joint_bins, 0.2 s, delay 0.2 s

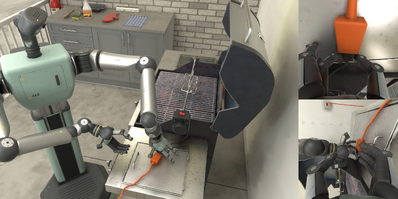R joints 74 3 -115 106 23 -60 -112, 483 261 144, 68 67 -30, -12 -30 -95, 54, tips 0 -36 145, 23 35 147, 0 35 147, -23 35 147. L joints 102 43 -129 85 -76 2 158, 529 430 28, -11 28 -95, -88 -47 -4, 21, tips 0 20 144, 23 -78 145, 0 -19 146, -23 -78 145. Torso joints 789. Camera 1251 -64 1056, -68 40 -61, 51 86 -1

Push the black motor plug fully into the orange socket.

128 128 128 128 128 128 128 108 128 128 128 128 128 128 128 128 128 128 128 128 128 128 128 128 128 128 128 40 128 143 134 128 128 128 128 107 138 128 128 128 128
